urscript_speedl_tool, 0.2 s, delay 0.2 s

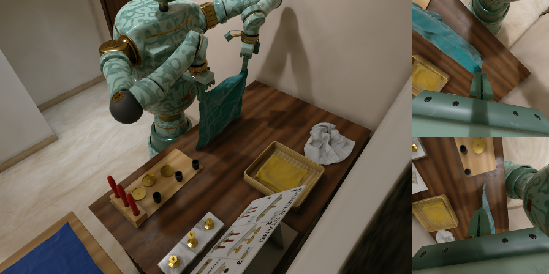R -32 588 773, 5 100 3, -74 2 68, 2. L 152 592 985, -6 100 3, 25 -1 97, 2. Base. Camera 897, -2 72 69, 100 2 0

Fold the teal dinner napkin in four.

speedl(in_tool([0.008, -0.075, 0.081, 0.06, 0.00, 0.00]), a=5) # right
rq_move(255) # right
speedl(in_tool([-0.087, -0.031, 0.083, 0.01, -0.08, 0.40]), a=5) # left
rq_move(255) # left
set_base([0.000, 0.000, 0.00])
